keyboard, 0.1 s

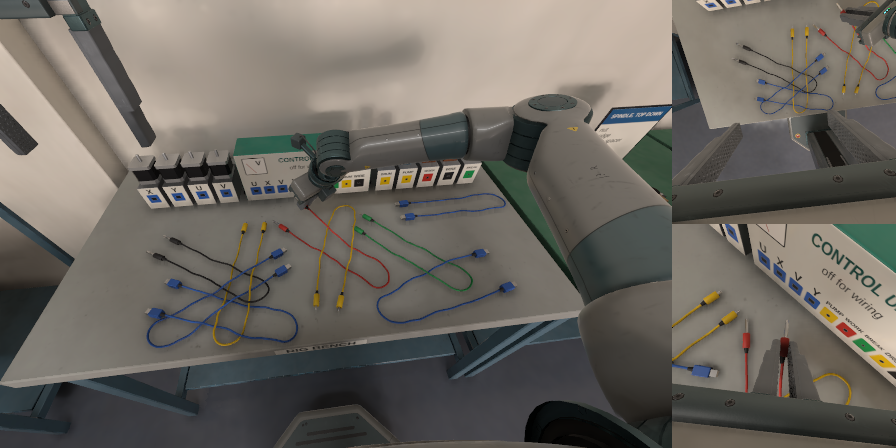R -87 523 532, -33 87 37, 74 0 67, 12. L -301 175 289, 0 100 0, 99 0 12, 128. Base. Camera 598, 0 75 66, 100 0 0

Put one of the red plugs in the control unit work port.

R> d11 f1 w6 e8 x12
